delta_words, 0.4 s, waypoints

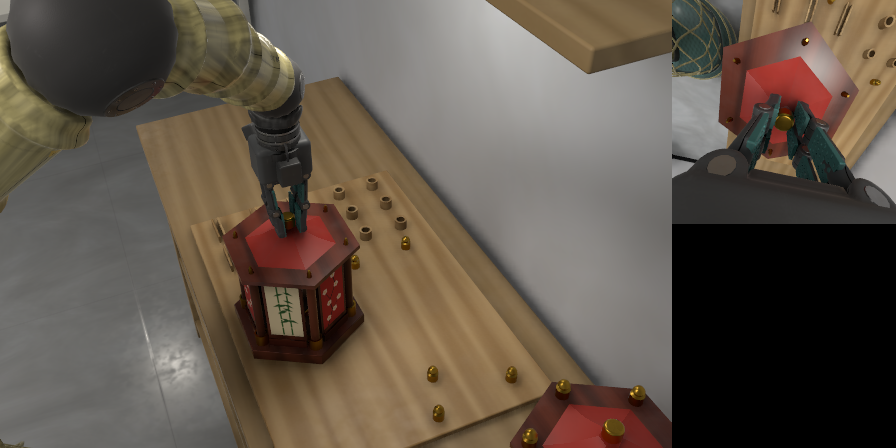R -113 733 883, -1 100 0, 93 1 36, 21. Base. Camera 974, -3 65 76, 100 5 0

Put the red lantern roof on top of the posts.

R down 1 tipright 1 open 17 B500500500
